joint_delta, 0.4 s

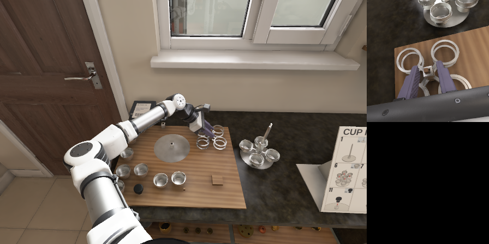R joints -30 80 93 86 62 60 62, 745 -285 66, -20 -68 -71, -96 29 0, 32. Torso joints 638. Base. Head -15 43. Camera 250 -22 635, 71 -19 -68, -26 -97 0

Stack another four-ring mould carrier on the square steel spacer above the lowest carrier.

R500498501499501499502468 B500500500
